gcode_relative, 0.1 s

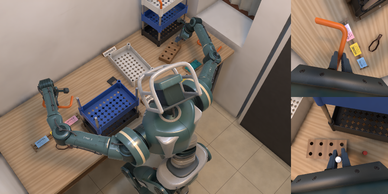R 524 -599 810, 42 25 -87, 51 -86 0, 13. L 591 310 852, -1 -1 -100, -73 68 0, 13. Base. Camera -396 547 2317, 40 -37 -84, -67 -74 1

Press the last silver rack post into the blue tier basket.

T1 G91 G1 X-0.5 Y1.9 Z15.0 A0.0 B0.0 C0.5 S0.0
T2 G91 G1 X0.0 Y0.0 Z0.0 A0.0 B0.0 C0.0 S0.0
